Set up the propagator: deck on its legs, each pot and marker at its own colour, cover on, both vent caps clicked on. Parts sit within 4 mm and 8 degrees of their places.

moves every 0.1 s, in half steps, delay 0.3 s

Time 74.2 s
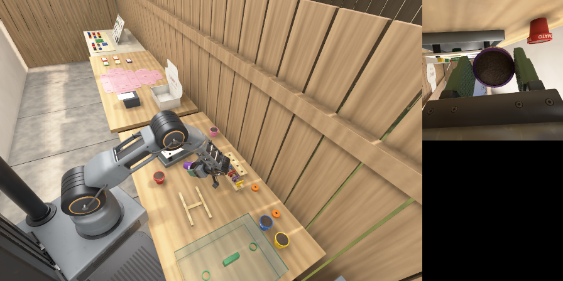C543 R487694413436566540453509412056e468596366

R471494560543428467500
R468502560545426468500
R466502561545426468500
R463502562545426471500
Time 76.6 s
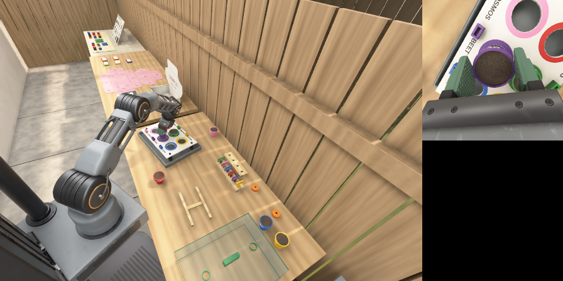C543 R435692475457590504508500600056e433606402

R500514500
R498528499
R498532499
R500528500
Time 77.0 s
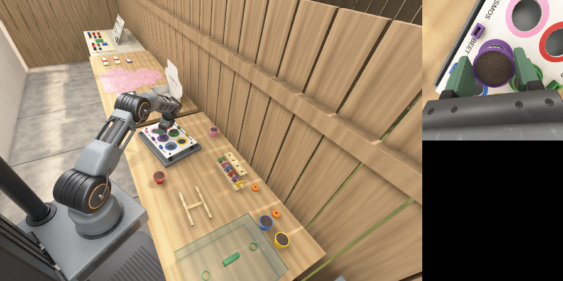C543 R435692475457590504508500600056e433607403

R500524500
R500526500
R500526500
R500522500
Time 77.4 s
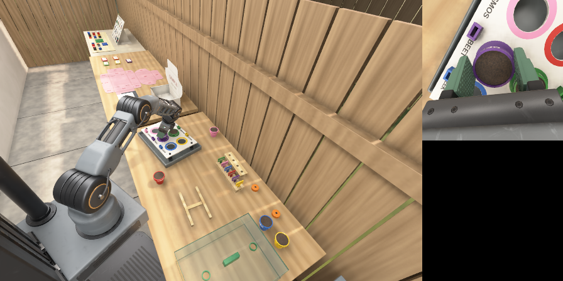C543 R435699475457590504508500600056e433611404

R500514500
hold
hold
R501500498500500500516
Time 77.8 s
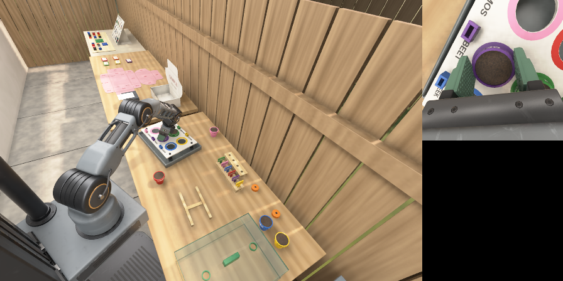C543 R435704475457590504508500600056e434614405

hold
hold
hold
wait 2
R500496500
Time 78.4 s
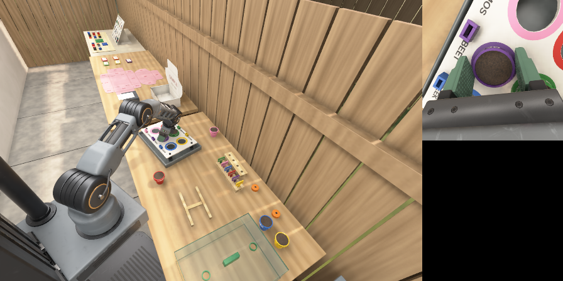C543 R435704475457590504508500600068e434614405

R500478500
R501462498
R502462489497504498500
R505470475493508496500
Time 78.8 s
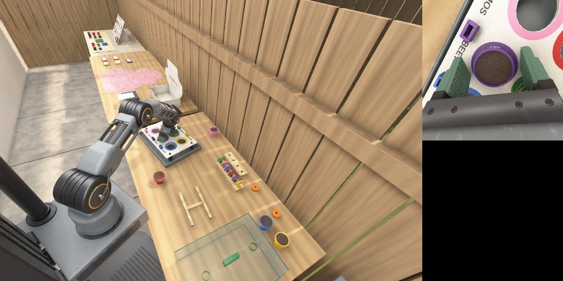C543 R435702475457590504508500600072e434613404

R509480450486516492500
R515490425482526487500
R517496410481530484500
R519500406481530484500
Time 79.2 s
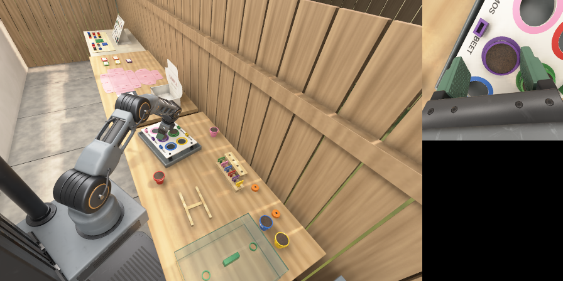C543 R436696469461592502515505599072e433603401

R518502408484530484500
R516502412485530482500
R512502414488528481500
R511502416491528483500
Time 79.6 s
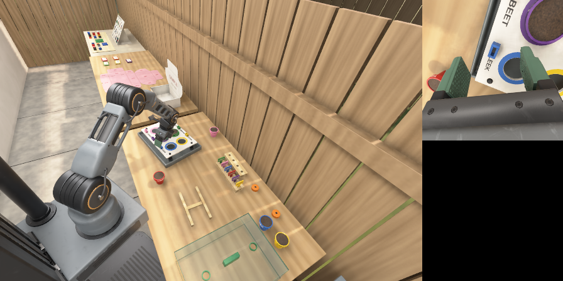C543 R441695449472596498538513591072e432590392

R510500417493528484500
R508498421496526484500
R506498424498524485500
R503498425499524486500
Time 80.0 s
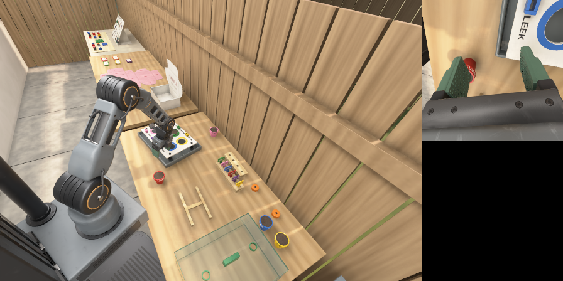C543 R444696430484599496559513580072e431580384

R501498428501524487500
R498500433503522488500
R497506447502518489500
R497512463501514494500
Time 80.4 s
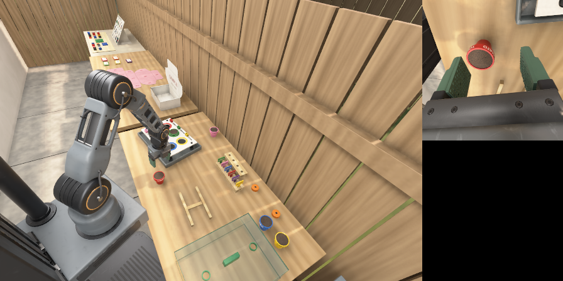C543 R445695414495600498574505567072e429573375

R497520482
R500524493
R500518500
hold
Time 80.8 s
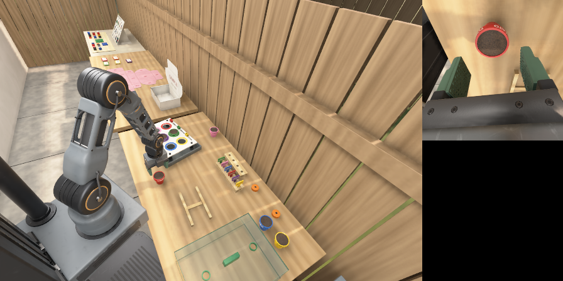C543 R444698405500600500581500559072e429571373

R500500500
hold
R500500500500502500500
R500500500500516500500
R500500500500532500500
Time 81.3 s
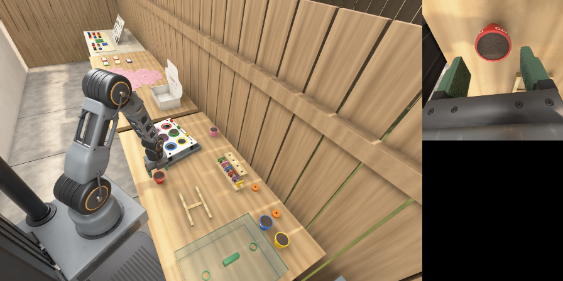C543 R444700405500600500581500559072e430573375

R500500500500550500500
R500500500500560500500
R500500500500552500500
R500500500500536500500
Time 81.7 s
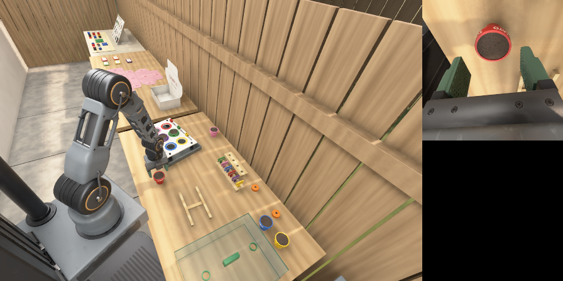C543 R444700405500600500590500544072e430573375

R500500500500518500500
R500500500500506500500
hold
hold
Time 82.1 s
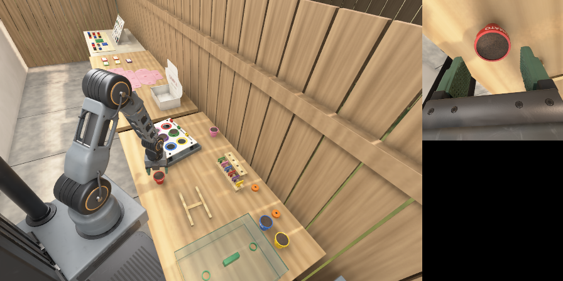C543 R444700405500600500599500512072e430573375

R500520500
R501540503
R501548503
R499544502
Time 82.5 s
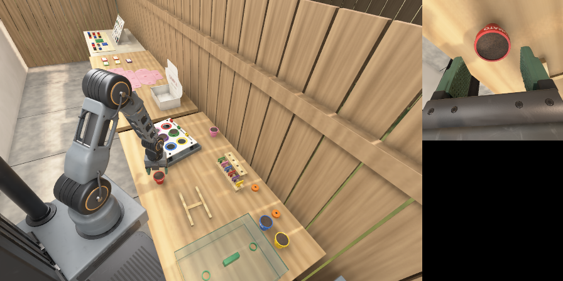C543 R444701405500600501599500511072e430574376

R499526502
R500508500
hold
hold
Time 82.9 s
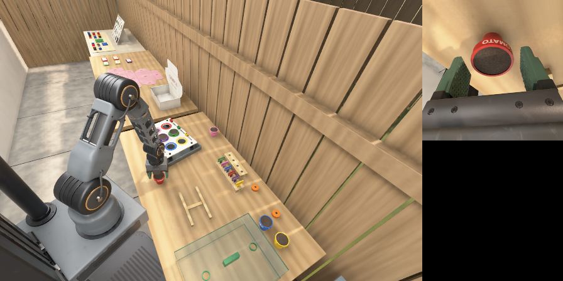C543 R444711406500600500599500511072e433580383

R500500500500500500479
hold
hold
hold
hold
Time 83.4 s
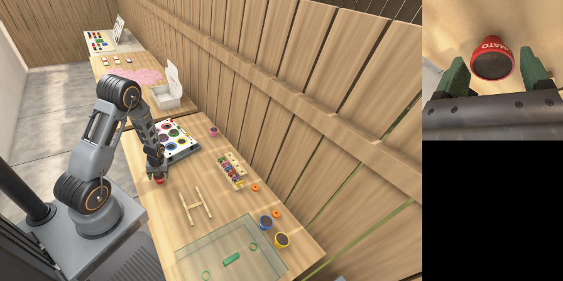C543 R444711406500600500599500511072e433580383

hold
R500496500
R500478500500500500494
R499460506
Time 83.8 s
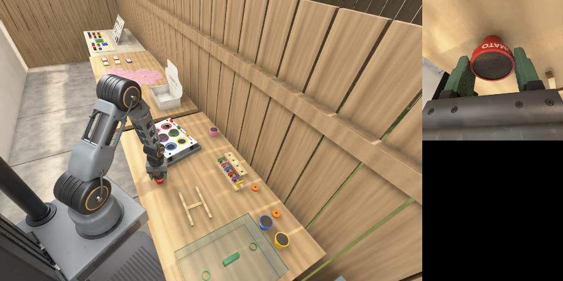C543 R444711406500600500599500511056e433580383

R486456527500506500500
R472460555500512500500
R457464584500518500500
R445468603500522500500
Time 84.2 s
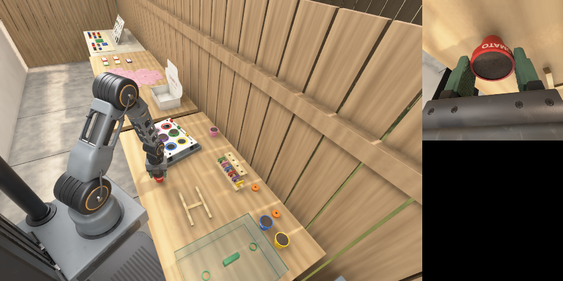C543 R444705407500600501600500510056e430575379

R440472611500522500500
R439474613500522500500
R439474613502524501500
R439476613502524501500
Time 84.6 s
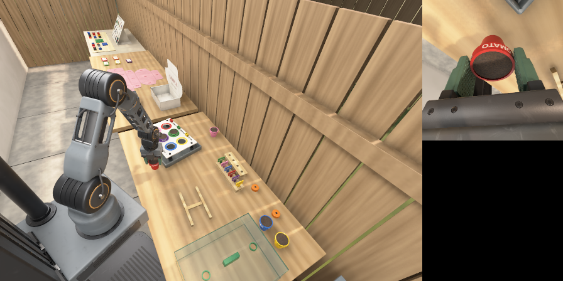C543 R433697426500600500600500496056e421576383

R440476611502524501500
R446476605502522501500
R457482584500518500500
R469488559500512500500
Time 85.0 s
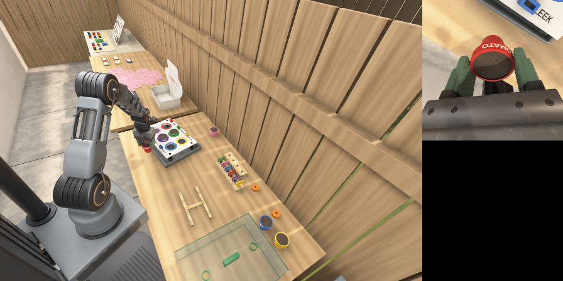C543 R419692450500600500598500478056e413583391

R484494530502506501500
hold
hold
hold
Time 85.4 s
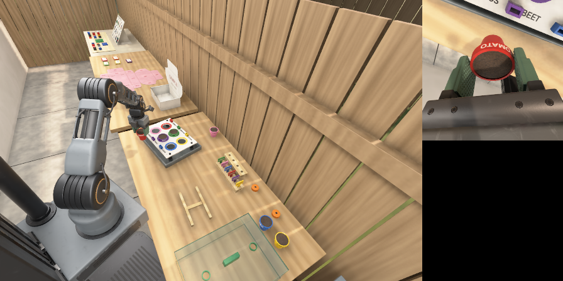C543 R410688466500600500594500467056e410590397

B501500500
B508500500
B521500500
B536500500
